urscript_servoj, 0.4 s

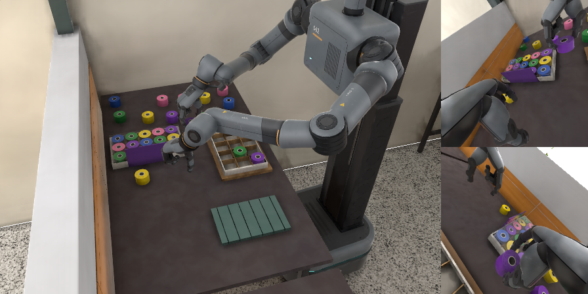R joints 16 39 -30 115 22 -73 33, 564 -172 92, 1 -1 -100, 98 21 0, 27, tips 16 15 124, 26 73 125, 6 44 64, -13 42 56. L joints 62 44 -68 83 75 -45 1, 672 65 103, 0 1 -100, -64 76 1, 41, tips 17 -7 124, 27 -85 125, 6 -44 75, -13 -40 67. Torso joints 659. Base. Camera 864 1023 997, -25 -72 -65, -94 34 -1
servoj([0.2755, 0.6762, -0.5314, 2.0131, 0.3876, -1.2708, 0.5832]) # right
rq_move(184) # right
set_thumb([0.016, 0.015, 0.124]) # right
set_index([0.026, 0.073, 0.125]) # right
set_middle([0.006, 0.044, 0.064]) # right
set_ring([-0.013, 0.042, 0.056]) # right
servoj([1.0851, 0.7663, -1.1806, 1.4545, 1.3047, -0.7933, 0.0097]) # left
rq_move(146) # left
set_thumb([0.017, -0.007, 0.124]) # left
set_index([0.027, -0.085, 0.125]) # left
set_middle([0.006, -0.044, 0.075]) # left
set_ring([-0.013, -0.040, 0.067]) # left
set_torso([0.659])
set_base([0.000, 0.000, 0.0000])

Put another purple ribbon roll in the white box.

servoj([0.3524, 0.6027, -0.7271, 2.0952, 0.4480, -1.2694, 0.4350]) # right
rq_move(223) # right
set_thumb([0.017, 0.026, 0.123]) # right
set_index([0.025, 0.063, 0.123]) # right
set_middle([0.006, -0.044, 0.074]) # left
set_ring([-0.013, -0.040, 0.066]) # left
set_base([0.000, 0.000, 0.0002])
